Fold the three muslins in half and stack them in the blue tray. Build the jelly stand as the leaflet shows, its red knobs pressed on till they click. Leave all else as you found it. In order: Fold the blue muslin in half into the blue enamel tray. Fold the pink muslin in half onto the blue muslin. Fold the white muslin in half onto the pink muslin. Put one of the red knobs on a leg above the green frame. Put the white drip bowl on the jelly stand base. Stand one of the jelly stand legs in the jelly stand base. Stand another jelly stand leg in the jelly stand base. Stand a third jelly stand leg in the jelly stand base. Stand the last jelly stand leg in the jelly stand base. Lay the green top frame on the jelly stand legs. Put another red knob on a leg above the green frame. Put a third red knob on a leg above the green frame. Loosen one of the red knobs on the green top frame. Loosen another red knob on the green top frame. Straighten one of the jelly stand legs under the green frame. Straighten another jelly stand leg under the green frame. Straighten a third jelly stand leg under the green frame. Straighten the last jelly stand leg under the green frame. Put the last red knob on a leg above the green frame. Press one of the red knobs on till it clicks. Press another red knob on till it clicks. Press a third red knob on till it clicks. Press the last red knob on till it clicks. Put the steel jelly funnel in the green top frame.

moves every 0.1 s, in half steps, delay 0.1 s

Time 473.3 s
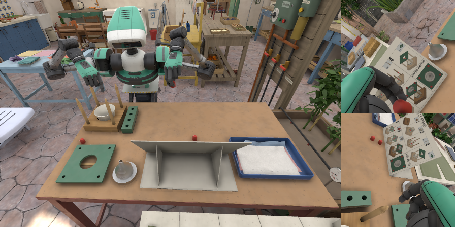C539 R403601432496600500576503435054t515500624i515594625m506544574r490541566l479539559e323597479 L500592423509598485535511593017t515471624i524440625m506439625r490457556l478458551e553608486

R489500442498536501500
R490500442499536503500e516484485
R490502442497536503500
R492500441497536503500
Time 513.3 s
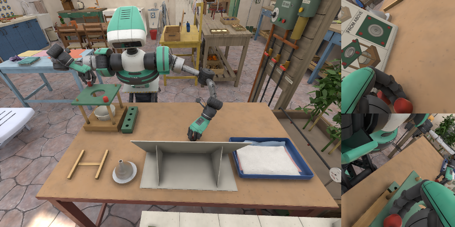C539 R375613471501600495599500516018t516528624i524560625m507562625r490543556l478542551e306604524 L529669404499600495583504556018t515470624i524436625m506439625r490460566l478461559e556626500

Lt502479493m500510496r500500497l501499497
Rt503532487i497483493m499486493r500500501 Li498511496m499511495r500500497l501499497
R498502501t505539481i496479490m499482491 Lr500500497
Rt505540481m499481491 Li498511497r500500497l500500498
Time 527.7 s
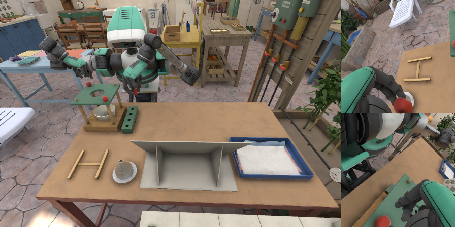C539 R373604470500600500599500515066t516505625i519593628m505579623r490540567l478539560e307600518 L457592408499600495583504556016t515469624i523437625m506440625r490457556l478458551e526603460

Rt499483498i505513497m501524503
Ri503507498m501509499
hold
hold
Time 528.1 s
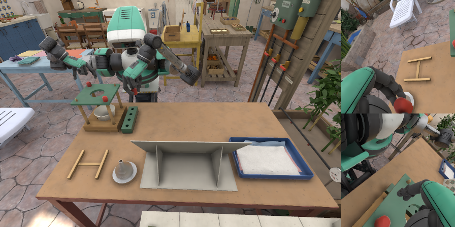C539 R372604470500600500599500515096t515488623i524605625m507606625r490540567l478539560e307600518 L457592408499600495583504556016t515469624i523437625m506440625r490457556l478458551e526603460

hold
R501502502t500510501i500494501m500493500
R501506502t500515501i500488501m500488500
R503508503t500515501i500488501m500487501
R503512503t500512500i500489500m500487500
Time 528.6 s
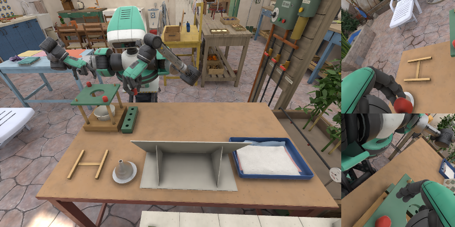C539 R373605470500600500599500515078t515502624i524594626m507595625r490540567l478539560e307601518 L457592408499600495583504556016t515469624i523437625m506440625r490457556l478458551e526603460

R503514503t500513500i500489500m500488500
R503516503t500513500i500490500m500488500
R501516504t500511500i500489500m500488500
R501518502t500503500i500489500m500490500
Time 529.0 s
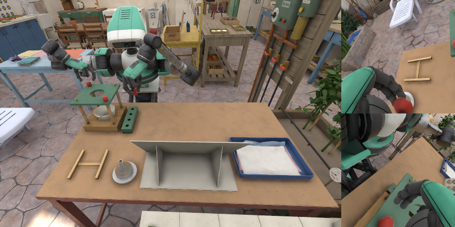C539 R373608470500600500599500515049t515517625i524581626m507580625r490540567l478539560e306602520 L457592408499600495583504556016t515469624i523437625m506440625r490457556l478458551e526603460

R500518500t500502500i500495500m500495500
R500516500t500502500i500496500m500497500
R500514500t500509499i500495499m500496499r500501499l501501499
R501514502t500501500i500498500m500499500l501500500
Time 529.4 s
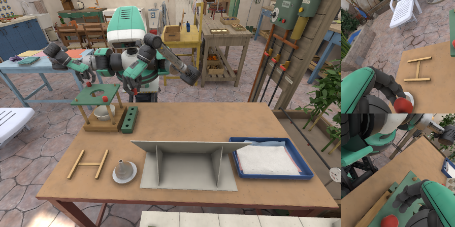C539 R373612470500600500599500515037t515521624i524573625m507573625r490540566l479539560e306603522 L457592408499600495583504556016t515469624i523437625m506440625r490457556l478458551e526603460

R501510502t500499500
R500506500
R500504500
hold
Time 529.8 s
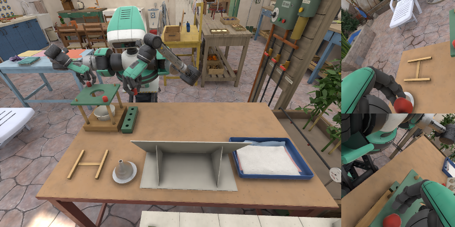C539 R373613470500600500599500515038t515520624i524573626m507573625r490541566l479539560e306603522 L457592408499600495583504556016t515469624i523437625m506440625r490457556l478458551e526603460

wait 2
Rt500505500i500494500m500495500
hold
Rt500505500i500494500m500495500
Rt500504500i500494500m500495500
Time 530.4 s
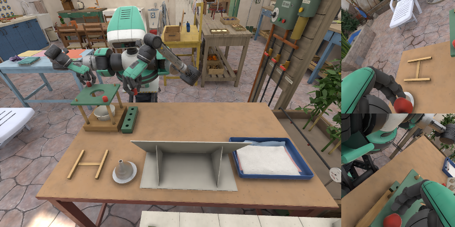C539 R373614470500600500599500515031t515523624i524568626m507570625r490541566l479539560e306603523 L457592408499600495583504556016t515469624i523437625m506440625r490457556l478458551e526603460

Rt500504500i500494500m500495500
Rt500504500i500493500m500495500
Rt499500500i500498500m500495500
Rt500503499i500497499m500499499
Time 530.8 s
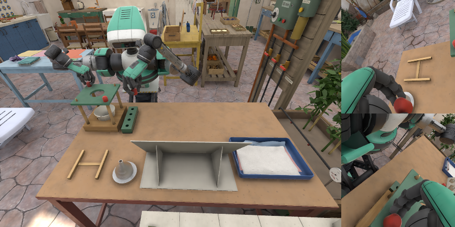C539 R373614470500600500599500515021t515527625i524562626m507564626r490541566l479539560e306603523 L457592408499600495583504556016t515469624i523437625m506440625r490457556l478458551e526603460

Rt501512497i499494498m499496498r500500498l500501498
Rt502519495i498491497m499493497r500500497l500500497
Ri498491497
Rt501518495i498489497m500492497r500500497l501500497
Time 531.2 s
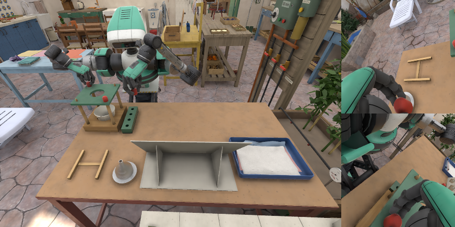C539 R373614470500600500599500515019t515529624i524561626m506563625r490541563l479539557e306603523 L457592408499600495583504556016t515469624i523437625m506440625r490457556l478458551e526603460

Rm500491497r500500497
Rt502519494l501501498
Ri498489496r500500497l500500498
Rt502520494m500491496l500500498
Rr500501497l500500498
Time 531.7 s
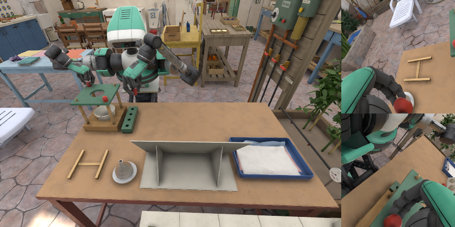C539 R373614470500600500599500515018t515529624i524560626m506562625r490540559l479540554e306603523 L457592408499600495583504556016t515469624i523437625m506440625r490457556l478458551e526603460

Rl500501498
hold
Rt502521493r500501499l500501499
R501496502
R501494502
Rr499501499l500501499
